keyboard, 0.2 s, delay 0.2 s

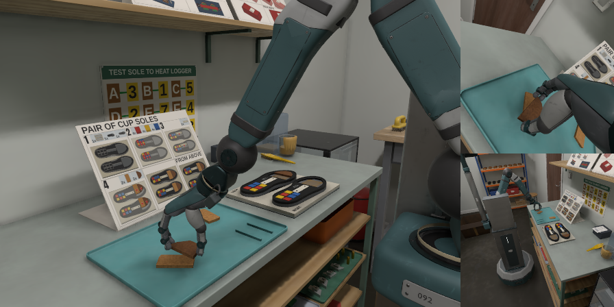R -97 364 639, 0 100 0, -91 0 42, 58, tips 15 10 125, 24 81 126, 6 85 125. Base. Camera 422, 0 25 97, 100 0 0

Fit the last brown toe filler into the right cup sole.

> x15 B -43 0 -0.2
